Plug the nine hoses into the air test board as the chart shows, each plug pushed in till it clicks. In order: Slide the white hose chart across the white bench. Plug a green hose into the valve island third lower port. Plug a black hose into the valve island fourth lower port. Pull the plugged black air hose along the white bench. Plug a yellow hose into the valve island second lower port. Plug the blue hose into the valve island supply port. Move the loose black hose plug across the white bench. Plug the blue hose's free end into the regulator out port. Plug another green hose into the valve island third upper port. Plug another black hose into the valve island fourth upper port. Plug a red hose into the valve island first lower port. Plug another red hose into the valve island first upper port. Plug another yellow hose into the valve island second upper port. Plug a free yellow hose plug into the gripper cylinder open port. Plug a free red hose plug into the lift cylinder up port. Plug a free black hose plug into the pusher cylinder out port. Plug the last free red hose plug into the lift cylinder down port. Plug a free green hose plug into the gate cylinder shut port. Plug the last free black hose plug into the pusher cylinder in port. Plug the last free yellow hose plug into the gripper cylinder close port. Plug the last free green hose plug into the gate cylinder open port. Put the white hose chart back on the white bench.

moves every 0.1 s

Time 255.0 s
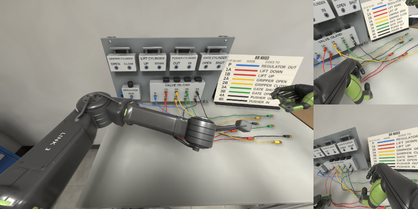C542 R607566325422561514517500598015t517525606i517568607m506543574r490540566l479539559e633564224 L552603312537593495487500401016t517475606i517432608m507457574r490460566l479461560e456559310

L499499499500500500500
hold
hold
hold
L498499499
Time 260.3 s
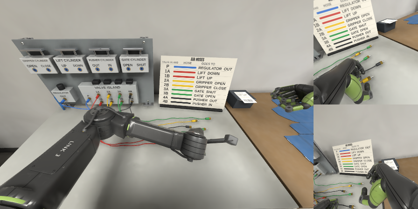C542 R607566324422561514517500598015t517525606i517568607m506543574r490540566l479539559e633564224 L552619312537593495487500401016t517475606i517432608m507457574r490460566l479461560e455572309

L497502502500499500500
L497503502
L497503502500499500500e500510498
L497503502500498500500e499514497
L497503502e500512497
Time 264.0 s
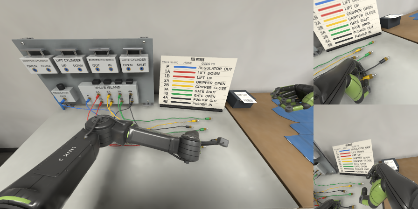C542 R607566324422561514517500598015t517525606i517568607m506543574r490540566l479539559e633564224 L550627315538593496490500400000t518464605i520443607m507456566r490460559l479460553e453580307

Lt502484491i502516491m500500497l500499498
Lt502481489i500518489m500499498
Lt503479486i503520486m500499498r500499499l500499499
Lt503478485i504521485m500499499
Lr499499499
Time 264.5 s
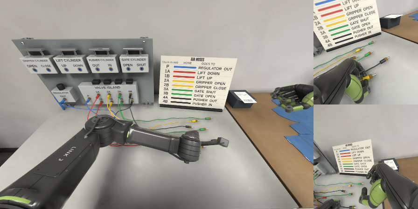C541 R607566325422561514517500598015t517525606i517568607m506543574r490540566l479539559e633564224 L550627315538593496490500400000t517464606i519443607m507455563r490459557l478458551e453580307

L498498500r499499499
L496491501500498500500
L493481502500497500500t503479486i504520486r500499499
L487472503500495500500t502483490i503517489m500499499r500499499l500500499
L479464505499492500500t502487493i503513492m500499498
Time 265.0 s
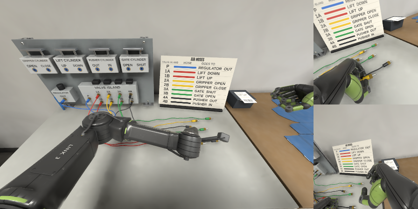C542 R607566324422561514517500598015t517525606i517568607m506543574r490540566l479539559e633564223 L547620316538593498495500400000t517464606i519443608m507455563r490457556l478458551e452576308

L470462506500490499500t501488494i502512493m500499499r500499499
L459465507500489499500t502486492i503514492r500499500
L450471507500488499500t502483490i503516490m500500501
L444476507500488499500t503481488i504518488e458491498
L441479508500488499500t503479487i504520486m500501501e456494494
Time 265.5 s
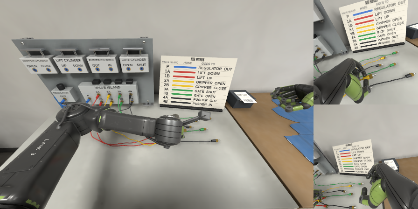C542 R607566324422561514517500599015t517525606i517568607m506543574r490540566l479539559e633564223 L525603321539592506516500401000t518464606i519443608m507454562r490457555l478458550e435568309

L440480508500488500500t503478485i504522484e456494491
L440481508500488500500l501500501e454490488
L441481508500487499500t503478485e454490485
L441480508501487499500e455491481
L441480507501488500500
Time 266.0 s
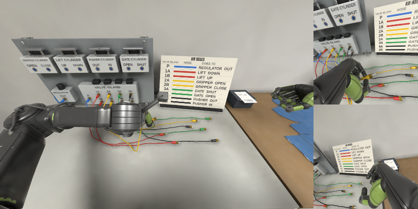C542 R607566324422561514517500598015t517525606i517568607m506543574r490540566l479539559e633564224 L493592327538591516539500408000t518463606i519443608m507455563r490456556l478458551e409564302

L440480508500488500500
L440481508500488499500
L441480508501488499500t503479486i504521485
L442480507501488500500t502483490i503517489m500499499l500500499
L442480507500487500500t501487493i502513492m500499498r500500499
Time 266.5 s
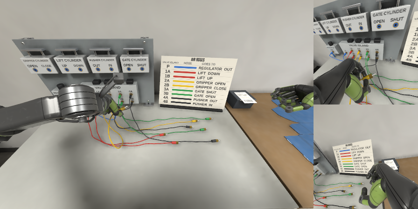C541 R608566324422561514517500599015t517525606i517568607m506543574r490540566l479539559e633564224 L461582332535590525559500419000t518463606i519443608m507455562r490456556l478458551e386559284

L441480508500487500500t501490494i502511493m500500499
L441480509501488499500
L441481508501488499500t501489494
L441481508501487500500
L441480508501487500500
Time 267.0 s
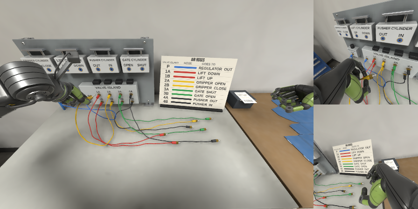C541 R608566325422561514517500599015t517525606i517568607m506543574r490540566l479539559e634564224 L429572338529590534576500435000t517464606i520443608m507455561r490457555l478458550e374556266

L442480508501488500500
L442480508501488500500
L442480509501487500500
L442481509501487500500t502488493i501512493m500500501r500500501l500500501
L442481508501488500500t503485492i502514492
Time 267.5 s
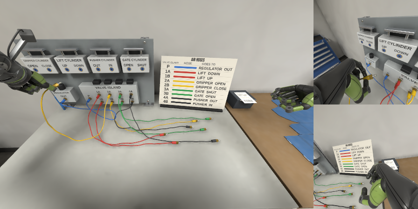C541 R608566325422561514517500598015t517525606i517568607m506543574r490540566l479539559e634564224 L396561344521589541589500455000t517464606i520443608m507455562r490457555l478458550e370554257

L442480508502488500500t503483490i502516490
L442480509502487500500t503481488i504517488
L444481509501487500500t503479486i504519486
L450485511501487500500t504477484i505521484
L459493514502487500500
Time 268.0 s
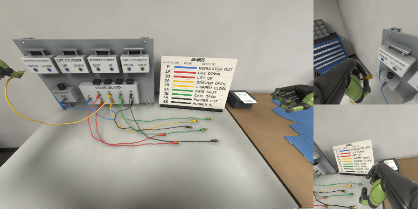C541 R608566325422561514517500598015t517525606i517568607m506543574r490540566l479539559e634564224 L366551349512588546597499477000t518463606i519443608m507455562r490457556l478458551e371552259

L472501517502488501500e506495515
L485510520501488501500
L495515521501488501500
L500517520501490500500
L501512515502493500500t502481487i504519487r500500499
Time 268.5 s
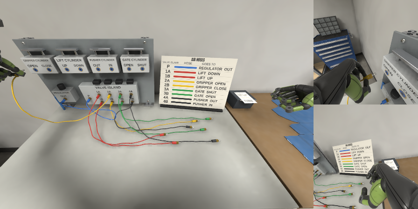C542 R608566324422561514517500598015t517525606i517568607m506543574r490540566l479539559e634564223 L357556360501587549600500498000t518463606i518443608m507455562r490457556l478458551e375552268

L501505506501496501500t502485491i503515491m500500499l500500499
Lt501489494i502511494
hold
Lt501489494l501500500
hold
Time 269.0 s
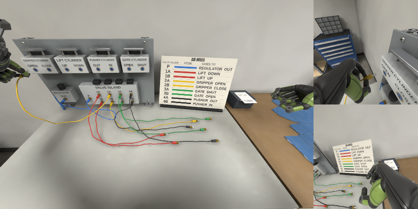C541 R608566325422561514517500598015t517525606i517568607m506543574r490540566l479539559e634564224 L357558362499587550600501501000t518464606i518443608m507455561r490457555l477458550e376552270

hold
hold
hold
hold
L500501502
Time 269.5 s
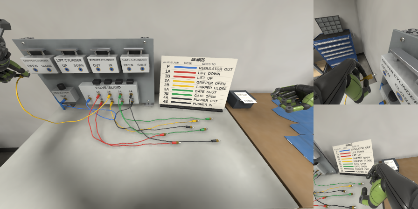C542 R608566324422561514517500598015t517525606i517568607m506543574r490540566l479539559e634564224 L357558361499587550600501501000t517464606i518443608m507455561r490457555l478458550e376552270

L500503505
L500504507
L500504507
L501504507
L501503507
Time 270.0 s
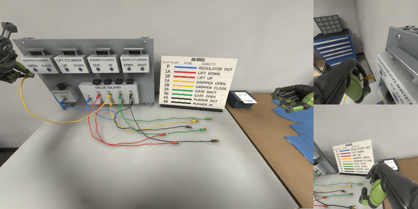C542 R608566324422561514517500598015t517525606i517568607m506543574r490540566l479539559e634564223 L358560365499587550600500501000t518464606i518443608m507455561r490457555l478458550e378553272

L500501507
L500500507
L499499506
L500499506
L500498504
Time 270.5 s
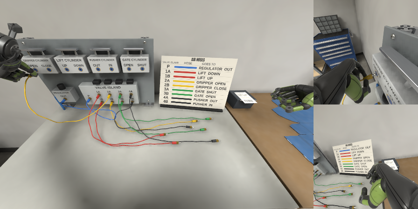C541 R608566324422561514517500598015t517525606i517568607m506543574r490540566l479539559e634564224 L357561369499587549600500502000t517464606i518443608m507455561r490457555l478458550e380552276

L501497504t502488493i503512492m500500501r500500501l500500501
L501495504t503485492i503514491
L502494504t504483490i504516489
L502495504t504481488i504518487
L501497504t504479486i505520485
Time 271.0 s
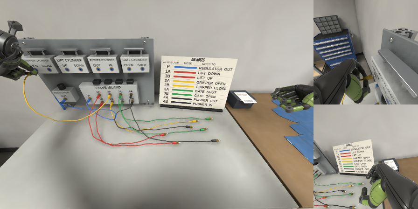C541 R608566325422561514517500598015t517525606i517568607m506543574r490540566l479539559e634564224 L358559370499587549600500502000t516464606i518443608m507455562r490457556l478458551e381551277

L501497503t504477484i505522483
hold
hold
hold
hold
L503498506
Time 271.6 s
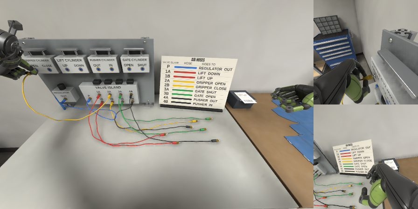C541 R608566325422561514517500598015t517525606i517568607m506543574r490540566l479539559e634564224 L358559370499587549600501502000t516463606i518443608m507455562r490457556l478458551e381551278

L504498509
L505498511
L506498511
L507499513
L507499515
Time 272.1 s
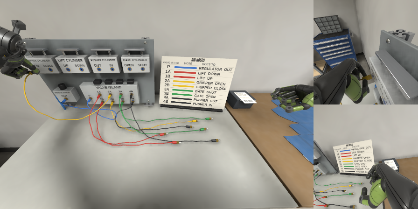C541 R608566325422561514517500598015t517525606i517568607m506543574r490540566l479539559e634564225 L358559373498587549600500503000t514463605i518442609m507455562r490457556l478458551e383550281

L507499514
L507499513
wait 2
Lt508479486
hold
L508500512
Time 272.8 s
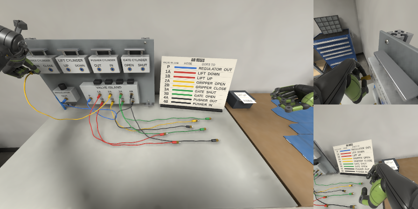C541 R608566325422561514517500598015t517525606i517568607m506543574r490540566l479539559e634564225 L358559374498587549600500503000t512462605i518442609m507455562r490457556l478458551e384550283

L509501514
L510502514
L510502515
L510502515
L510502514500503500500
hold
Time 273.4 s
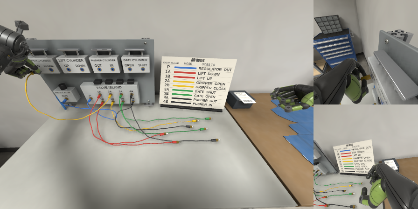C541 R608566326422561514517500598015t517525606i517568607m506543574r490540566l479539559e634564226 L359559375498587550600500504000t512462604i518442608m507455562r490457556l478458551e385550283

hold
L510500515
L510498515
L510497516
L510496516
hold
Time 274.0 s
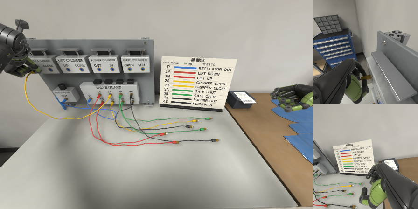C541 R608566325422562514517500598015t517525606i517568607m506543574r490540566l479539559e634564226 L359559375498587549600500504000t513462604i518441609m507455562r490457556l478458551e385550284

hold
L509497512
hold
L507498509
L506499505
L504499501
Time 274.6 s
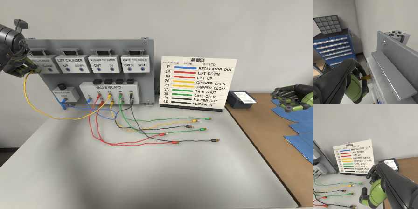C541 R608566325422562514517500598015t517525606i517568607m506543574r490540566l479539559e634564225 L359559375498587550600500503000t513462604i518441609m507455562r490457556l478458551e385550282

L502500498
L503500498
hold
hold
hold
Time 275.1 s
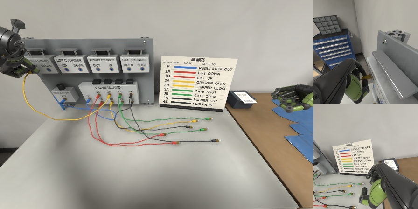C542 R608566324422561514517500598015t517525606i517568607m506543574r490540566l479539559e634564223 L358559373499587550600500502000t515462605i518442609m507455562r490457556l478458551e383550280

L501498499500500500500 B500500500
hold
hold
hold
L500499499500500500500
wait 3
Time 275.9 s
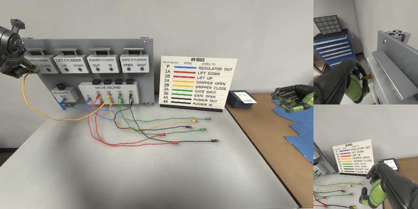C542 R608566324422561514517500598015t517525606i517568607m506543574r490540566l479539559e634564223 L358559373499587549600500502000t515462605i519442609m507455562r490457556l478458551e383550280

Lt503485491i503517489
Lt501495498i501506498
Lt500501500i500499500
Lt500504500i499497500
Lt500506500i499494499m500500501
Lt501510500i499490499m500501505r500500503l500500503
